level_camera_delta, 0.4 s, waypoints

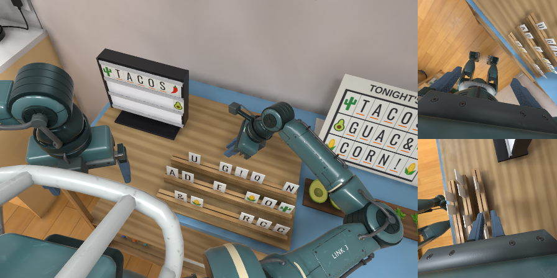R 106 669 470, -43 89 14, 31 0 95, 16. L -179 452 238, 0 100 0, 97 0 24, 110. Base. Camera 832, 5 80 60, 100 -7 0

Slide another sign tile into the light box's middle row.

R514515475499500500500 L500500500500500500500
